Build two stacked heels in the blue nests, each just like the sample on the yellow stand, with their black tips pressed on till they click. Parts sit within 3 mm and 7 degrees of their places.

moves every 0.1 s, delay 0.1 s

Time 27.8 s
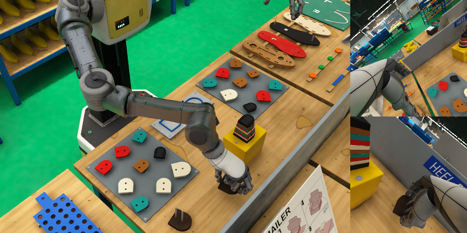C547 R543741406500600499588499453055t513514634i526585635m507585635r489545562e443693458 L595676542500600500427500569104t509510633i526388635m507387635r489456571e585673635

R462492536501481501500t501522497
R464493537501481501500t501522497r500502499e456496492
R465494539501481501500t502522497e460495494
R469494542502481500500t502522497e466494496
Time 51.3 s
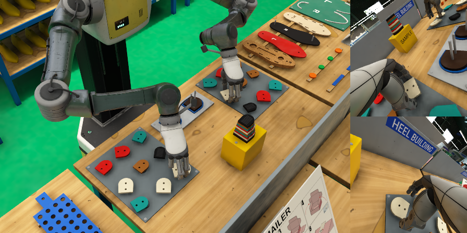C547 R506745425500600500522500402071t512507634i525594635m507595636r489544572e410699452 L554752513500600500467500594054t513485634i526415636m506414635r489456571e577720620

Li500505500
Lt500494499i500502499m500503499r500500499
Lt501484498i499504499m500508498r500500497
Lt502477497i499508499m499510498
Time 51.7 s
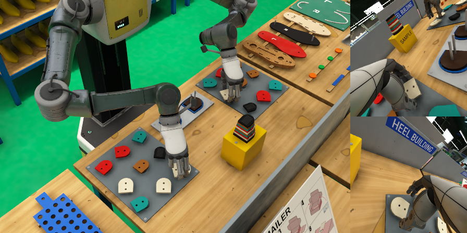C547 R506745425500600500522500402071t512507634i525594635m507595636r489544572e410699452 L554752513500600500467500594052t513485634i526417635m507416635r489456571e577720620

L500499501t501479497i499509499r500500497
L500498501t501480497i499511499m500511498r500500497
L500493501t501480496r500500497
L499487501t501480496i499511498r500499497
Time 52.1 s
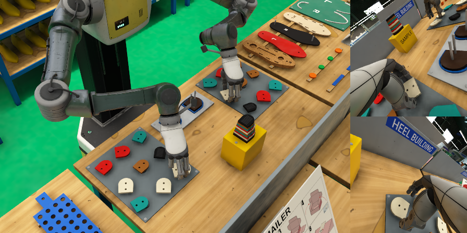C547 R506745425500600500522500402071t512507634i525594635m507595636r489544572e410699452 L554752514500600500467500594050t513483634i525417636m507416635r489456566e577720620

L493480499t501480496r500499497
L487475498501498500500t501480496r500499497
L480475497501492500500t501479496r500499497
L476477496500485500500t501479497
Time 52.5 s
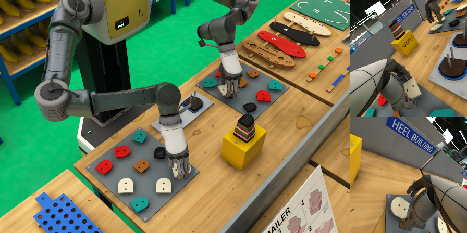C547 R506745426500600500522500402071t512507634i525594635m507595636r489544572e410699452 L551744513500600500464500593050t513483634i526418635m507417635r489455562e578716617

L473480495500481500500t501479497r500499498
L473482495500480500500t501479497r500499499
L472483495500481500500t501479496e489490459
L472483495500482500500t501479496e492477461
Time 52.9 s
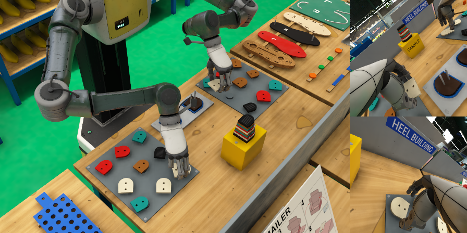C547 R506745425500600500522500402071t512507634i525594635m507595636r489544572e410699452 L540736511500600500441500581050t513483634i526418635m507417635r489454560e574716603

L471484495501485500500t501479496e494467463
L471487495501489500500t501479496e494464467
L477492496t501479496e496472478
L486495498t501479496e497483488
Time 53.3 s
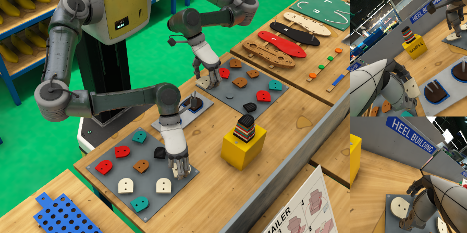C547 R506745425500600500522500402071t512507634i525594635m507595636r489544572e410699452 L529731508500600500427500568050t513483634i526418635m507417635r489453560e571704588

L493498500500500500500t501479496e499493495
Lt501479496
Lt501479496
Lt501479496
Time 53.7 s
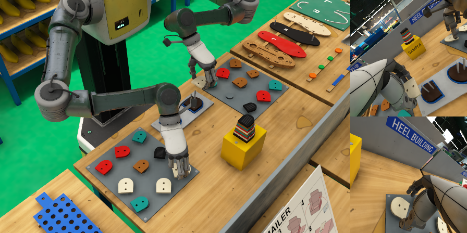C547 R506745425500600500522500402071t512507634i525594635m507595636r489544572e410699452 L526730507500600500426500568050t513483634i526418635m507417635r489453560e571699584

Lt501479496
Lt501479496
Lt501479496
Lt501479496
Lt501479496
L499499501t501479496
L493500495t501479496e497493493
R500500501t500501500i500498500m500499500 L487500487t501479496e494483485
R499506501i500499500 L484502484t501479496e493479483
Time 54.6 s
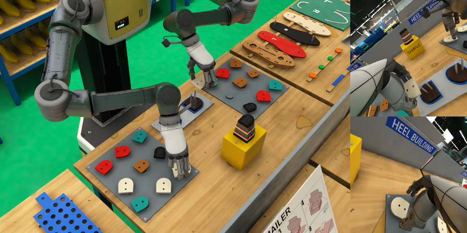C547 R506745425500600500522500402071t512507634i525594635m507595636r489544572e410699452 L524730506500600500426500568050t513483634i526418635m507417635r489453560e570698583

R499514501t500506500i500497500m500497499r500500499 L486505486t501479496e493480485
R500515502t500501500i500499500m500499500r500499500 L491506492t501479496e496484491
R501513502t500502500i500497500m500496500 L496506497t501479496e498489495
R501508502t501504500i500495500m500495500 L499505500t501479496e500493499
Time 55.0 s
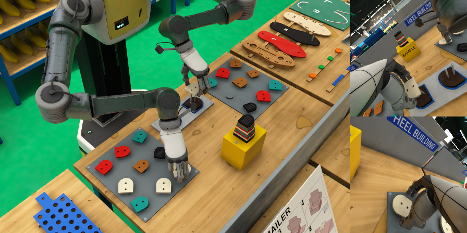C547 R505751425500600500522500402066t512510634i525592635m507593635r489543571e410701452 L520733500501600500426500568050t513483634i526418635m507417635r489453560e567690577

R500504502i500495500m500495500 L500503501t501479496e502492502
R500501501t501504500i500495500m500495500r500501500 L500502502t501479496i499509499e502490502
Rt501504500i500495500m500495500 L500503502t501479496e500491499
R500499501t501504500i500495500m500495500 L500503501t501479496e501496501
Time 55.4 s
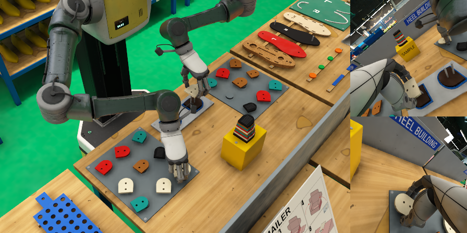C547 R506753425500600500522500402054t513515634i525586635m507586635r489543571e410703453 L519735500500600500426500568050t513483634i526418635m507417635r489453560e568686577

Rt500499500i501500500m500495500 L500502501t501479496m499511497
Rt500503500i500499500m500499500 Lt501479497
Rt501512499i500495500m500497499r500500498 Lt501479496
Rt502520497i499491499m500493498r500500497 Lt501479496
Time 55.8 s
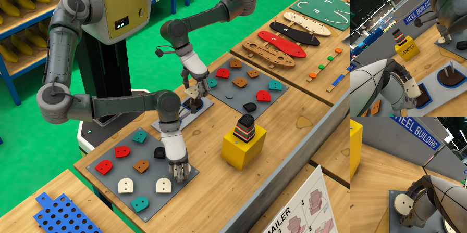C547 R506753425500600500522500402052t513515634i526584635m507583636r489544571e410703453 L520736500500600500426500568050t513483634i525417635m507417635r489453560e568685577

Rt501521496i499490498m500491497r500500497 Lt501479496
Rt501521496i499488498m499489497r500500497 Lt500479496
Rt501521496r500500497 Lt500479496
Rt501521497r500500497 Lt500479496
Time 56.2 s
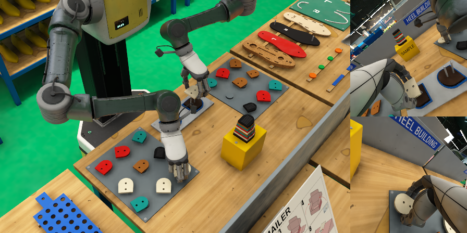C547 R506753425500600500522500402049t513518634i526583635m507583635r489544567e410703453 L519736500500600500426500568050t513483634i525417635m507417635r489453560e568685577

R500498502t501521497m500489498r500500497 Lt500479496
Rt501521496r500501497 Lt500479496
Rt501521496m500490498r500501497 Lt500479496
Rt501522496r500501497 Lt500479496
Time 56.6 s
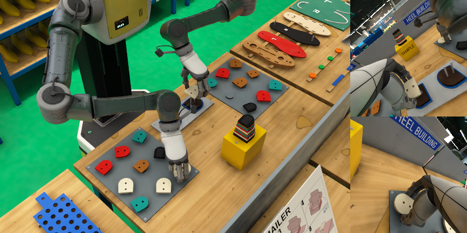C547 R506753426500600500522500402049t513517634i526583635m507582635r489545563e410703453 L519736500500600500426500568050t513483634i525417635m507417635r489453560e568685577

Rt501521496 Lt500479496
Rt501521496r500501499 L500505501t500479496
Rt501521496r499502499 L500517501t500479496
Rt501521496 L500528502t500479496
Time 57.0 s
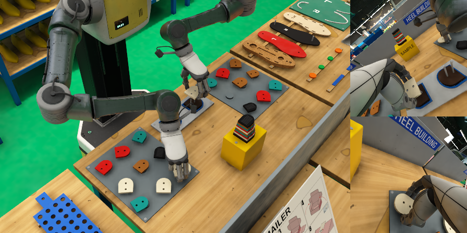C547 R506753426500600500522500402049t513517634i526583635m507582635r489546561e410703453 L519737500500600500426500568050t513483634i525417635m507417635r489453560e568686577

Rt501521496 L500532502t500479496
Rt501521496 L500526502t500488499i500505500m500506499
Rt501521496 L500516502t500499500i500501500m500501500e499508500
Rt501521496 L500506501t500501500i500499500m500499500
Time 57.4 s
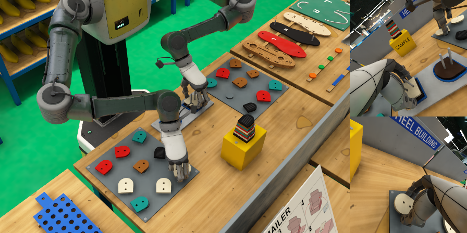C547 R506753426500600500522500402049t513517634i526583635m507582635r488547560e410703453 L519749500500600500426500568051t513484634i526417636m507416635r489453560e567694577

Rt501521496
Rt501521496 Lt500500499i500499500m500499500
Rt501521496 Lt500501500i500499500m500499500
Rt501521496 L500494501500499500500t500503500i500497500m500497500
Rt501521496 L499483502t499506500i500493500m500494500r500502504
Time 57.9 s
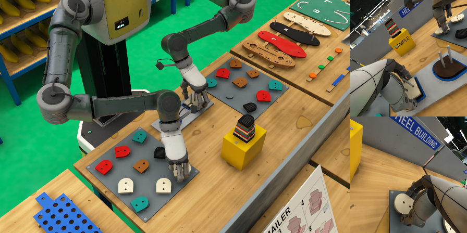C547 R506753426500600500522500402049t513517634i526583635m507582635r488547560e410703453 L520750500500600500426500568055t513486634i526415636m507414635r489453560e567694577

R500496501t501521496 L500469502500498500500t499506500i500492500m500493500r500501506
R499490502t501521496 L504458502500494500500t499504500r500501506e501475498
R498483506t501521496e502496499 L513459503500491500500t500501500r500501506e503460501
R495476514500499499500t501521496e497490498 L528469505500489500500m500499500r500501505e508463511
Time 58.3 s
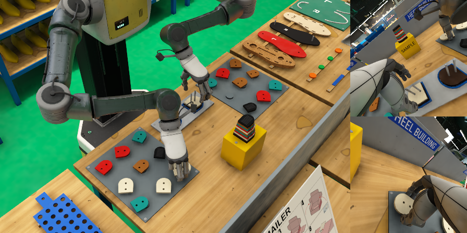C547 R506750426500600500522500402049t513517634i526583635m507582635r488547560e410702453 L521737500500600500422500563069t512492634i526407636m507407635r489455567e567688576

R492475524500496500500t501521496 L541484507500489500500r500501503e513480520
R490477531500489500500t501521496 L548496508500489500500e515494524
R489483535500484500500t501521496 L549504509500490500500
R487485536500482500500t501521496 L549507508500490500500r500500501
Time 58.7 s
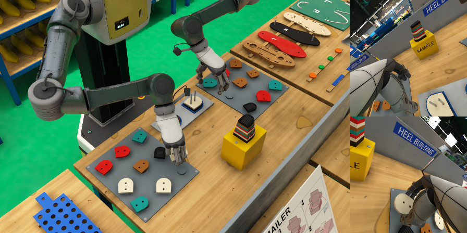C547 R502741435501600499531499405049t513517634i526583635m507582635r488547560e406698452 L537732503500600500414500550069t512492634i526407636m507407635r489456571e572677583

R487486537501481501500t501521496 L548509508500489499500
R487486537501481501500t501521496 L548509509500489499500
R487486537501481500500t501521496 L549509509500489499500
R487486537501481500500t501521496 L549509509499490500500e508504519
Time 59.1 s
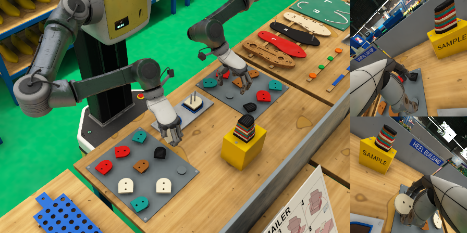C547 R497736450500600499555499416049t513517634i526583635m507582635r488547560e396694452 L558736506500600501407500537069t512492634i526407636m507407635r489456572e577680593

R487487537501483501500t501521496 L548509508499490500500
R487489537500487501500t501521496 L549509509500489499500
R489491533500492500500t501521496e495492501 L546509508500489499500
R492494524501496500500t501521496 L542510507499490499500
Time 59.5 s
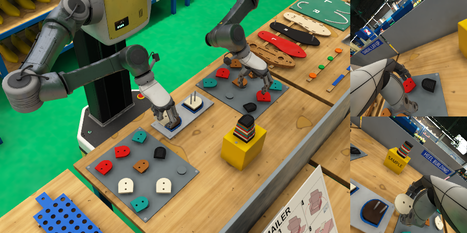C547 R492731464500600499571499430049t513517634i526583635m507582635r488547560e389690453 L578740509500600501402500522069t512492634i526407636m507407635r489456572e580682599

R496497514t501521496 L531511506499490499500
R498500506t501521496 L517512504500490499500
Rt501521496 L507508501500493499500
Rt501521496 L501503501
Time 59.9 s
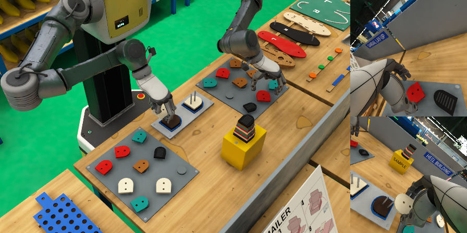C547 R490730469500600500573500431049t513517634i526583635m507582635r488547560e389688453 L589744510500600500400500508069t512492634i526407636m507407635r489456572e580684601

Rt501521496 L499499502499499500500
Rt501521496
Rt501521496 L500499501500500500500
Rt501521496
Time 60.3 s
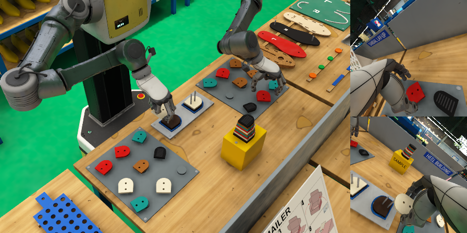C547 R490730469500600500573500431049t513517634i526583635m507582635r488547560e388688453 L589745510500600500400500506069t512492634i526407636m507407635r489456572e580685601

Rt501521496
Rt501521496
Rt501521496
Rt501521496
Rt501521496
Rt501521496
R503499505t501521496
R511499513t500521496
